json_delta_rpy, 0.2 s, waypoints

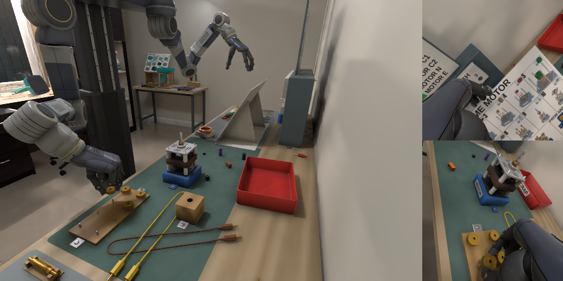R 356 -271 856, 0 1 -100, 50 87 1, 9, tips 14 31 124, 15 65 125, 6 45 63, -10 43 56, -22 42 50. L 331 448 1134, 0 0 -100, -100 0 0, 96, tips 15 12 123, 21 -106 124, 4 -106 125, -13 -107 122, -28 -104 102. Base. Camera 855 -502 1202, -53 75 -39, 81 59 2

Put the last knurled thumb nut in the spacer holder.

{"right": {"position": {"x": -0.4, "y": 0.4, "z": -17.3}, "grip": 0.00, "thumb": {"thumb_x": 2.0, "thumb_y": 8.1, "thumb_z": -2.0}, "index": {"index_x": 0.9, "index_y": -7.0, "index_z": -1.9}, "middle": {"middle_x": 0.0, "middle_y": -0.4, "middle_z": 0.5}, "ring": {"ring_x": -0.1, "ring_y": 0.2, "ring_z": -0.1}, "little": {"little_x": 0.3, "little_y": 0.0, "little_z": -0.2}}, "left": {"position": {"x": 0.2, "y": 0.0, "z": -0.1}, "rotation": {"roll": 0.1, "pitch": 0.0, "yaw": 0.0}}, "base": {"forward": 0.1, "left": -0.1, "turn_left": 0.0}}
